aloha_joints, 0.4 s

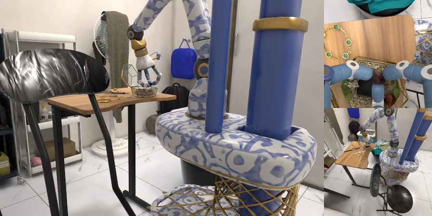R joints -13 12 -11 118 -18 58 -130, 407 -54 738, -11 -31 -95, -81 58 -10, 17, tips 0 -17 132, 14 8 132, -14 8 132. Torso joints 273. Base. Camera -406 757 875, 66 -72 -21, -74 -68 2
[-0.230, 0.205, -0.185, 2.068, -0.319, 1.020, -2.264, 0.12, 0.000, -0.017, 0.132, 0.014, 0.008, 0.132, -0.014, 0.008, 0.132, 0.273, 0.000, 0.000, 0.000]

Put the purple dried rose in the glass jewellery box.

[-0.227, 0.233, -0.184, 2.088, -0.322, 0.973, -2.251, 0.13, 0.000, -0.018, 0.132, 0.015, 0.008, 0.132, -0.015, 0.008, 0.132, 0.273, 0.000, 0.000, 0.000]
